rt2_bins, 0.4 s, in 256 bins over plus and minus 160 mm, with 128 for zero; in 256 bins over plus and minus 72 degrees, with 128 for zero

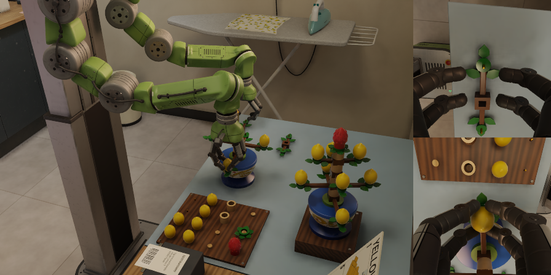R 477 -107 130, -1 0 -100, -100 -7 1, 5, tips 19 -9 146, 18 12 146, -18 12 146, -18 -11 146. L 378 330 36, 0 0 -100, 100 5 0, 36, tips 19 26 131, 18 -26 131, -18 -26 130, -18 25 131. Base. Camera 887 -1132 899, -36 77 -52, 92 39 -5

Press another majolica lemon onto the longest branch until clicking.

0 128 128 128 128 128 128 218 127 120 128 128 135 128 128 135 129 128 121 129 128 128 128 128 128 128 183 128 128 128 128 128 128 128 128 128 128 128 128 128 128 128
